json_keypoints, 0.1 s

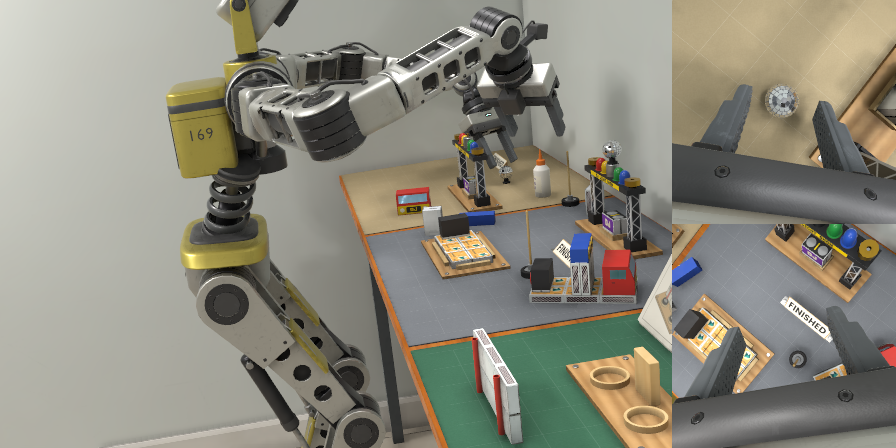R 486 -333 245, 37 44 -82, 77 -64 0, 71. L 576 240 55, 23 -46 -86, -89 -45 0, 54. Base. Camera 73 -1685 542, 5 96 -29, 99 -9 -14
{"right": {"points": [441.5, -385.9, 343.0, 450.8, -304.1, 244.7, 520.3, -362.2, 244.6]}, "left": {"points": [548.5, 294.8, 157.8, 543.3, 223.1, 55.0, 608.9, 256.2, 54.8]}, "base": [0.0, 0.0, 0.000]}

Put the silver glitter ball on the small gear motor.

{"right": {"points": [441.5, -386.0, 342.9, 450.8, -304.1, 244.6, 520.3, -362.2, 244.6]}, "left": {"points": [551.3, 288.3, 138.8, 546.1, 216.6, 35.9, 611.8, 249.8, 35.8]}}
